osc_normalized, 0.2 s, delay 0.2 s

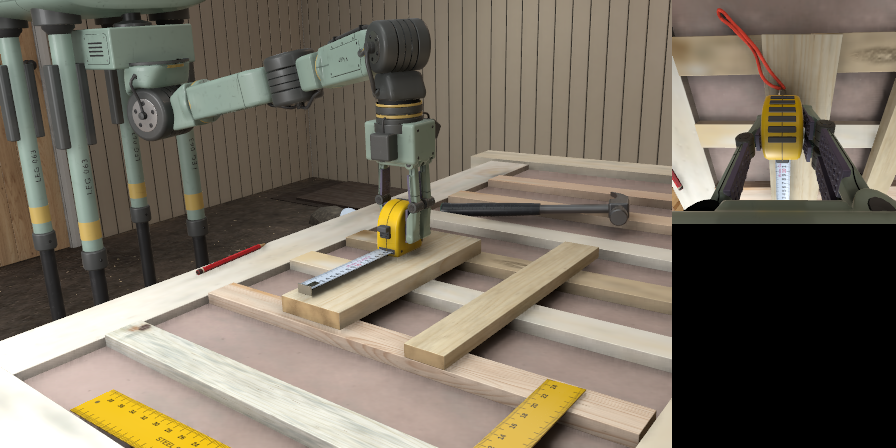R 909 -91 103, 0 0 -100, 100 -1 0, 40. Camera 1464 -842 385, -64 71 -28, 75 66 -6

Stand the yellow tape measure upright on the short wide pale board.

[0.001, 0.001, -0.003, 0.000, 0.000, 0.000, -0.01]
